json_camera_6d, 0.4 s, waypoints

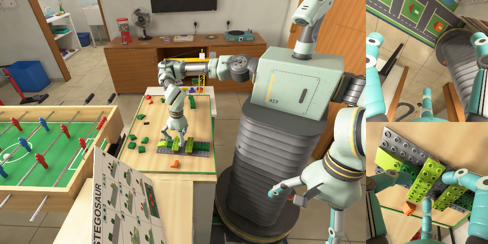R -26 85 942, 1 77 63, 99 9 -12, 54, tips 0 -35 136, 31 17 137, -30 17 136. L 291 201 444, 5 78 62, -84 -31 45, 142, tips 0 82 147, 71 -41 147, -71 -41 147. Base. Camera 708, -5 -78 -62
{"right": {"position": [-0.026, 0.085, 0.942], "rotation": [0.153, -0.627, 0.764, 0.988, 0.089, -0.125], "gripper": 0.054, "thumb": [0.000, -0.035, 0.136], "index": [0.031, 0.017, 0.137], "middle": [-0.030, 0.017, 0.136]}, "left": {"position": [0.291, 0.201, 0.444], "rotation": [-0.544, 0.540, -0.642, -0.838, -0.308, 0.450], "gripper": 0.142, "thumb": [0.000, 0.082, 0.147], "index": [0.071, -0.041, 0.147], "middle": [-0.071, -0.041, 0.147]}, "base": [0.000, 0.000, 0.000]}

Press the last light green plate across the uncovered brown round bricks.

{"right": {"position": [-0.032, 0.089, 0.935], "rotation": [0.153, -0.626, 0.765, 0.988, 0.072, -0.138], "gripper": 0.055, "thumb": [0.000, -0.035, 0.136], "index": [0.031, 0.017, 0.137], "middle": [-0.030, 0.017, 0.136]}, "left": {"position": [0.290, 0.202, 0.444], "rotation": [-0.543, 0.541, -0.642, -0.838, -0.308, 0.450], "gripper": 0.142, "thumb": [0.000, 0.082, 0.147], "index": [0.071, -0.041, 0.147], "middle": [-0.071, -0.041, 0.147]}, "base": [-0.001, 0.000, 0.000]}
